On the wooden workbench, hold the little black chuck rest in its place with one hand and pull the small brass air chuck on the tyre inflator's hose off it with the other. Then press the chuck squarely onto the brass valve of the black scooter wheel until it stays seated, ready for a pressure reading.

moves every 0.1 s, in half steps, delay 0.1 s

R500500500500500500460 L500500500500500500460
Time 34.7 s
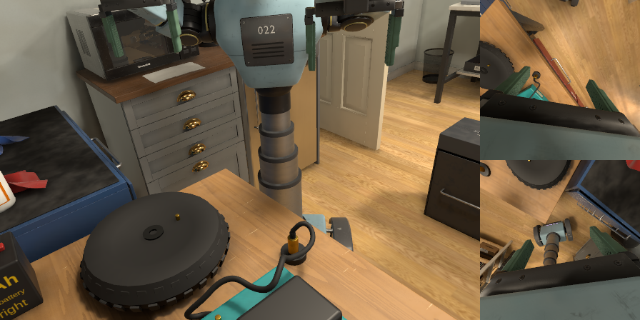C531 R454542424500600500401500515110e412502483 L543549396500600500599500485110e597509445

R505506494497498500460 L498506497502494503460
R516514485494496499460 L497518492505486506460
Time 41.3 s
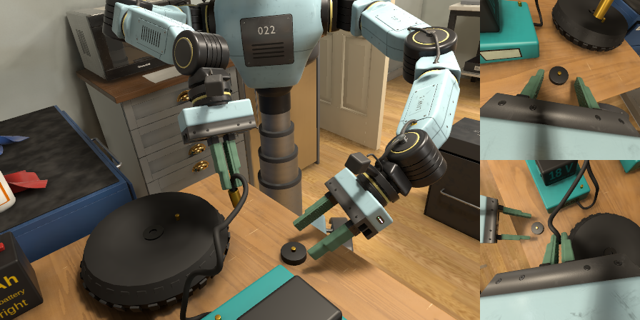C531 R487583366512584447409488460007e439529454 L518608361416552484481500598060e594562435

R396504531504508515500 L546430515499516508500
R412514526502506513500 L537440512499514506500
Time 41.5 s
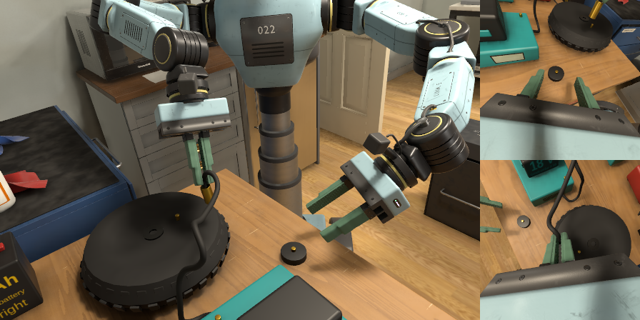C531 R476583369507585448409484462007e432525457 L524600363414550488486500599060e599559436

R432520519502504509500 L526448508499510506500
R457524512502504506500 L516462505501508504500
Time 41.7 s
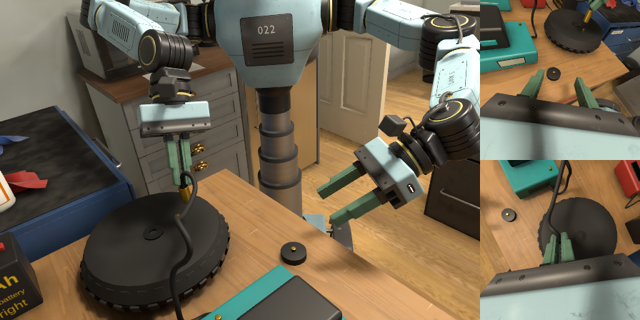C531 R466585372502585448409480464007e424524461 L528592364413548493492500600060e603556437

R478522507501504504500 L512476503
R491514502 L506488501
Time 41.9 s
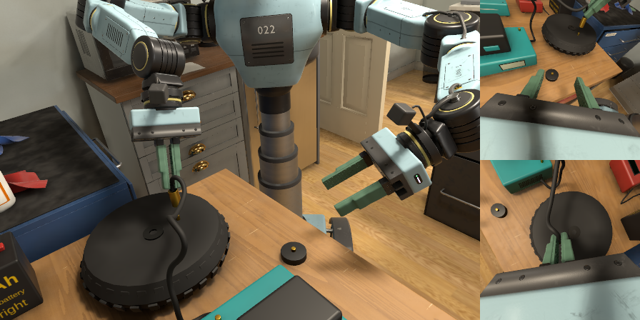C531 R463587373500585448409479465007e423525462 L529590365412547494493500600060e604555437

L503498500500502500500
hold
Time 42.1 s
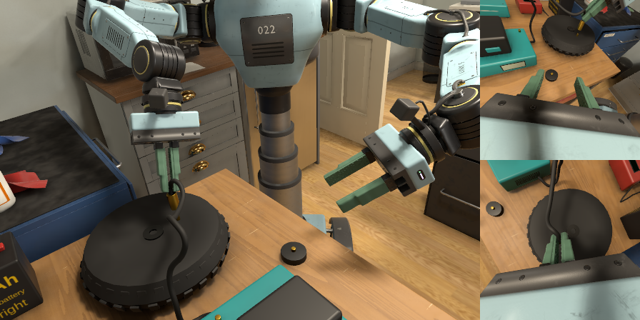C531 R463588373499585448409478465007e422525462 L530589365412547495494500600060e604555437

hold
R503502500505500504500
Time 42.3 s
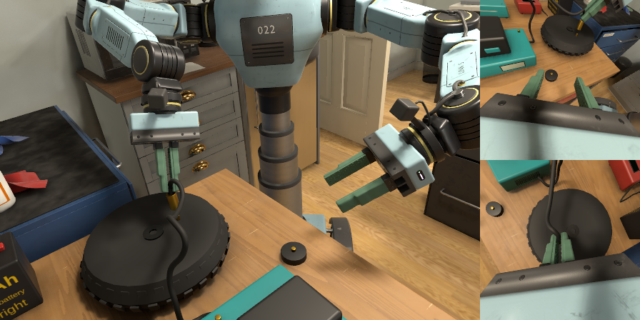C531 R463588373499585448409478465007e422525462 L530589365412547495495500600060e604555437

R503506500508500507500
R503508500506502508500
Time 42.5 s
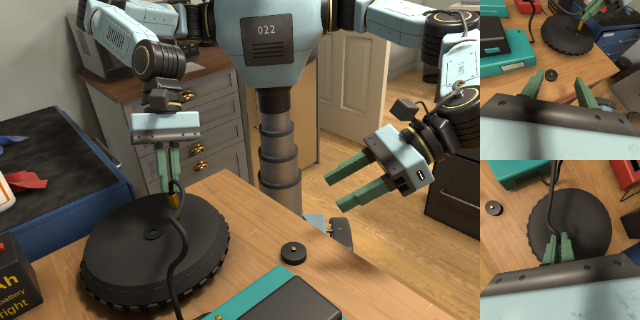C531 R463589373498587451410477464007e424525461 L530589365412547495495500600060e604555437

R500506500506502508500
hold
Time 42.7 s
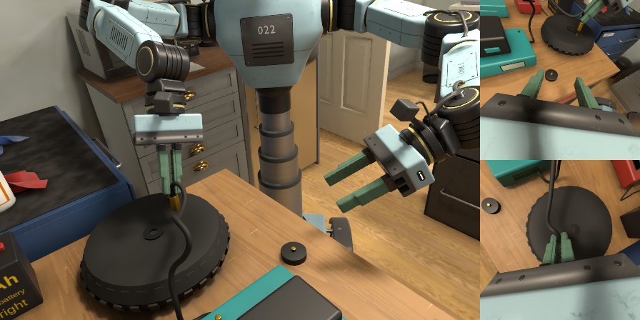C531 R463589373496587452410476464007e425525460 L530589365412547495494500600060e604555437

hold
R500502500
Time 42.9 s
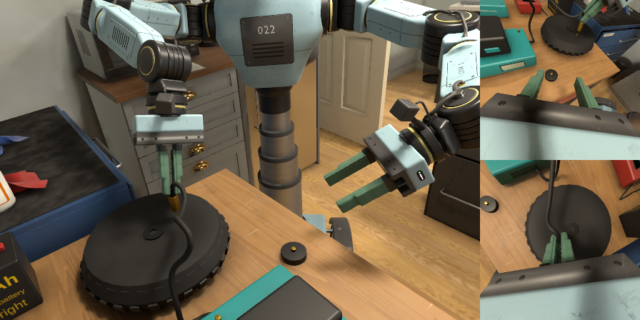C531 R463589373494588453410475464007e426525460 L530589365412547495494500600060e604555437

hold
hold
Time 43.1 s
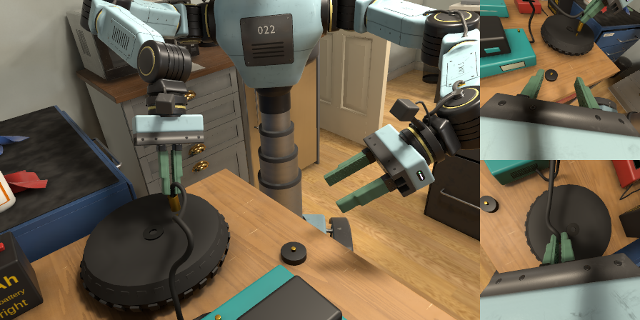C531 R463590373494588453410475464007e426525460 L530589365412547495494500600060e604555437

hold
R500504500
R500510500
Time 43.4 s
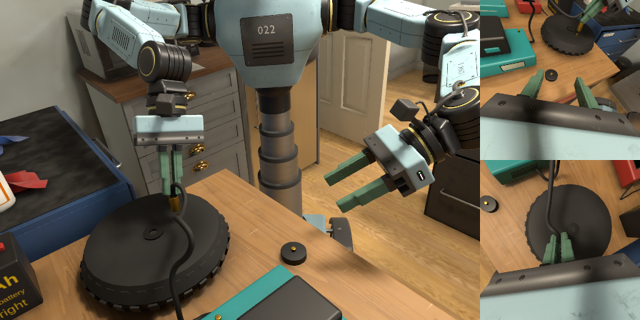C531 R463590373494588453410475464007e426525460 L530589365412547495494500600060e604555437

R499516498
R499516498
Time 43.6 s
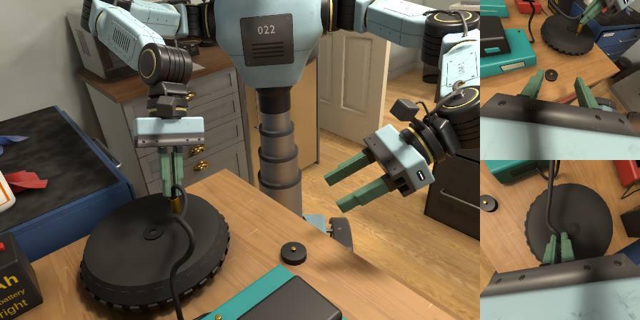C531 R463591373494588453410475464007e426526460 L530589365412547495494500600060e604555437

R500514500
R500514500
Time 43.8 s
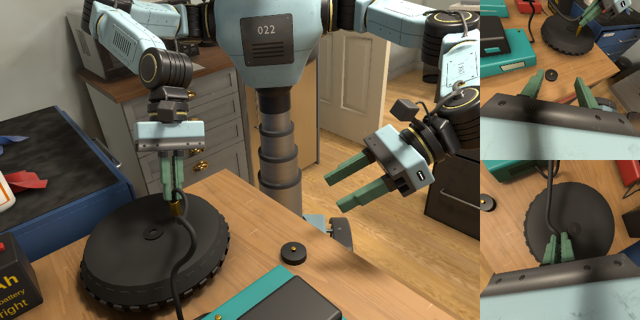C531 R463593373494588453410475464007e426527459 L530589365412547495494500600060e604555437

R500512500
R500512500
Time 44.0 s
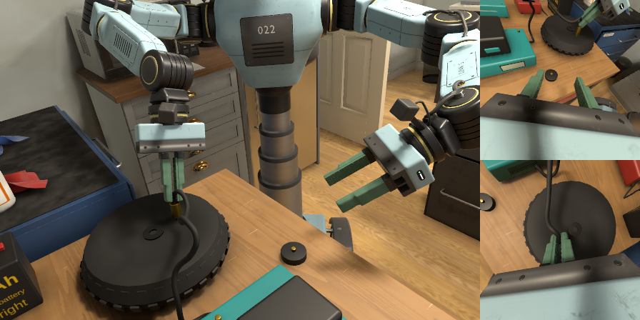C531 R463593373494588452410475464007e426527459 L530589365412547495494500600060e604555437

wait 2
R500508500
R500504500 L499500498
R500500500
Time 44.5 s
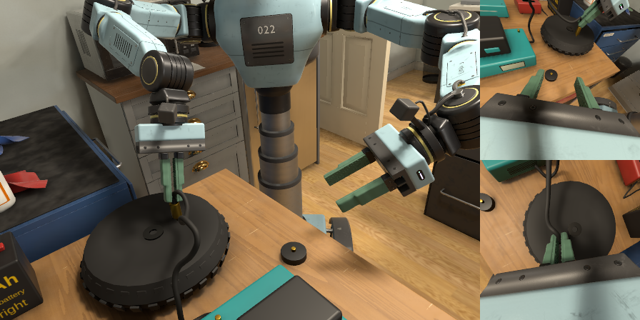C531 R463593373494588452410475464007e426527459 L530589365412547495494500600060e604555437

R500498500
hold
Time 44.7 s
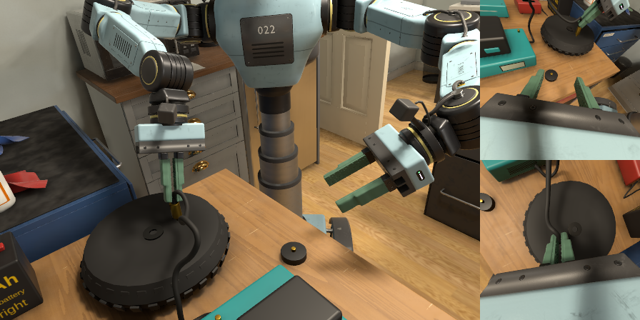C531 R463593373494588453410475464007e426527459 L529589365412547495494500600060e604555437

R500496500
hold
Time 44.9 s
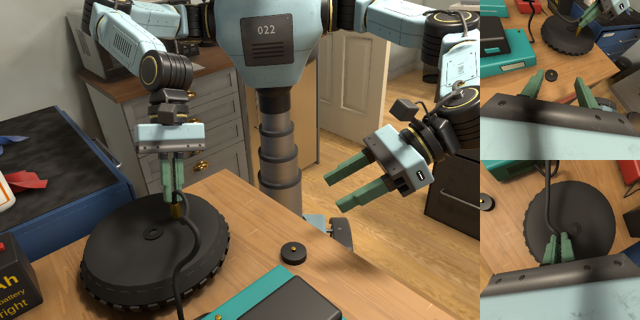C531 R463593373494588453410475464007e426527459 L529589365412547495494500600060e604555437

hold
R502500499
R502502499500500500535
R502504499
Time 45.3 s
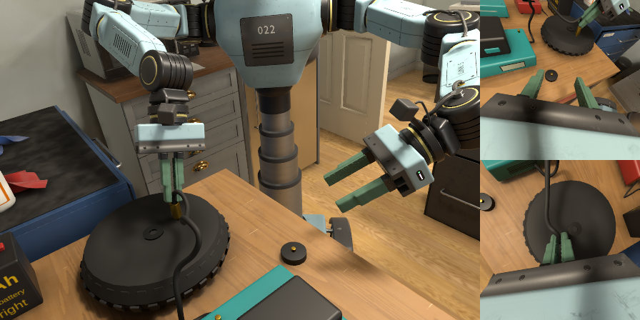C531 R463593373494588453410475464007e426527459 L529589365412547495494500600060e604555437

hold
hold
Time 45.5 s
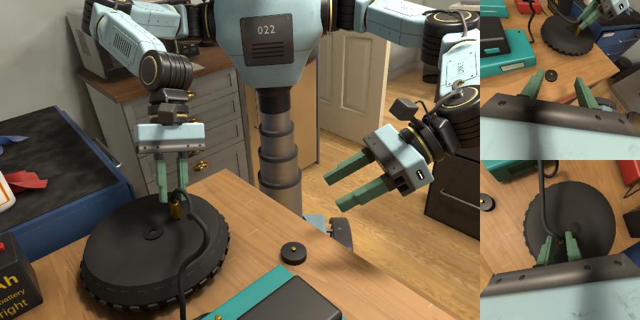C531 R463594373495588453410475464030e426527459 L529589365412547495494500600060e604555437

R499498506
R500492517
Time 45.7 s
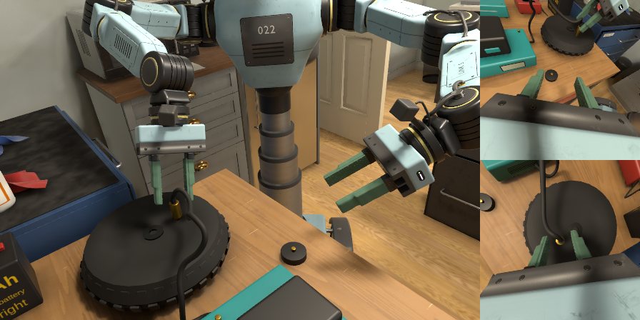C531 R463594373494588453410475464042e426527459 L529589365412547495494500600060e604555437

R503480530
R506460551
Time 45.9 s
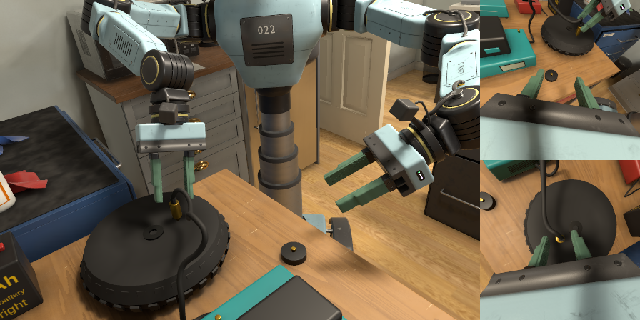C531 R463593375494588453410475464042e425526460 L529589365412547495494500600060e604555437

R508440564
R508428564e474444539
